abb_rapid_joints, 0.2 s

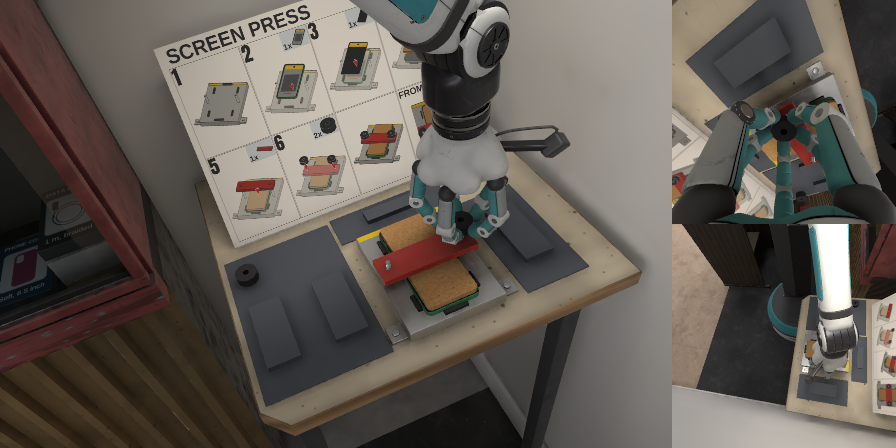R joints -19 61 76 0 42 -167, 659 207 75, 0 0 -100, -99 -10 0, 26, tips 0 -21 146, 19 -6 145, 12 17 146, -13 17 146, -19 -7 146. Torso joints 858. Camera 423 -204 575, 13 69 -71, 92 -35 -17
MoveAbsJ [-18.9,61.4,76.2,0.1,42.1,-166.9], vmax, fine, tool0;
g_MoveTo 26.1;
Set_thumb [0.0,-21.2,145.8];
Set_index [19.2,-6.2,145.4];
Set_middle [11.8,16.9,145.6];
Set_ring [-12.8,17.1,146.0];
Set_little [-19.4,-6.6,145.8];
Set_torso [858.0];

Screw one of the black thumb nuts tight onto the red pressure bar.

MoveAbsJ [-18.9,62.1,75.8,0.1,41.8,-166.9], vmax, fine, tool0;
g_MoveTo 11.2;
Set_thumb [0.0,-11.9,141.5];
Set_index [9.1,-1.6,139.6];
Set_middle [5.9,6.9,139.7];
Set_ring [-6.5,5.5,139.1];
Set_little [-7.6,-2.4,139.9];
